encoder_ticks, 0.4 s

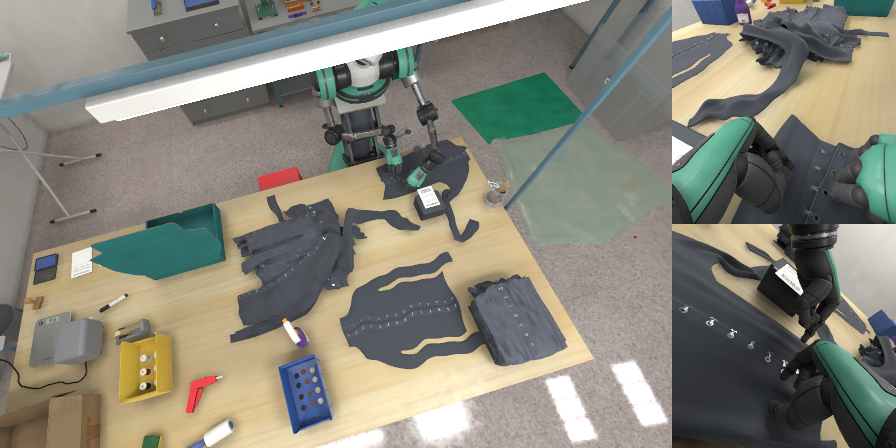R joints 35 1 -51 105 -13 -90 48, 494 69 24, 10 1 -99, 99 3 10, 18, tips 15 24 124, 15 70 126, 6 44 74, -10 40 66, -21 39 60. L joints 59 17 -28 66 70 -84 -14, 594 71 51, -41 -30 -86, -70 71 9, 0, tips 21 -44 80, 18 -47 124, 6 -43 75, -10 -40 66, -22 -39 60. Torso joints 180. Base. Camera 1425 -381 1450, -44 3 -90, 24 97 -8
2450,2059,1470,3238,1895,1021,2594,18,15,24,124,15,70,126,6,44,74,-10,40,66,-21,39,60,2721,2243,1727,2795,2846,1092,1893,0,21,-44,80,18,-47,124,6,-43,75,-10,-40,66,-22,-39,60,180,0,0,2048

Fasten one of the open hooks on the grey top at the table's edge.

2445,2061,1468,3229,1892,1033,2598,18,15,24,124,15,70,126,6,44,74,-10,40,66,-21,39,60,2722,2243,1727,2793,2846,1092,1892,0,21,-45,81,18,-48,125,6,-43,75,-10,-40,67,-22,-39,60,180,0,0,2048
